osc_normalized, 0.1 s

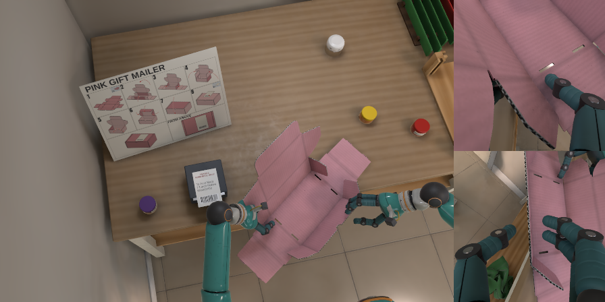R 408 -142 877, 17 76 -63, 74 33 59, 36, tips 0 -27 145, 12 26 147, -12 26 147. L 507 96 837, -9 -66 -75, -99 15 -1, 38, tips 0 30 145, 12 -25 147, -12 -25 147. Base. Camera 308 310 2146, 32 -12 -94, -35 -94 0

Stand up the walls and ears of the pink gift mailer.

[0.008, 0.035, -0.031, 0.000, 0.000, 0.000, 0.44, 0.000, 0.000, 0.000, 0.000, 0.000, 0.000, 0.000, 0.000, 0.000, 0.000, 0.000, 0.000, 0.000, 0.000, 0.000, 0.41, 0.000, 0.000, 0.000, 0.000, 0.000, 0.000, 0.000, 0.000, 0.000, 0.000, 0.000, 0.000]
